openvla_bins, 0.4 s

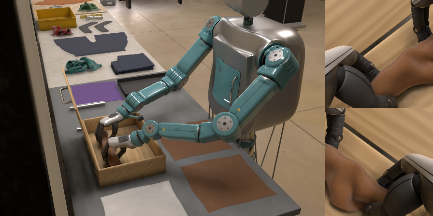R -253 146 1499, -27 95 15, -83 -16 -53, 17, tips 16 25 124, 20 58 126, 4 54 126. L -211 199 1400, -41 76 50, 90 25 36, 22, tips 18 -21 125, 20 -59 127, 3 -57 127. Base. Camera 1736, 0 -87 -48

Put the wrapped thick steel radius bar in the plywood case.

128 128 128 128 128 128 17 126 113 134 130 145 133 127 142 131 128 128 128 128 128 128 25 126 143 134 129 111 133 128 115 131 128 128 128
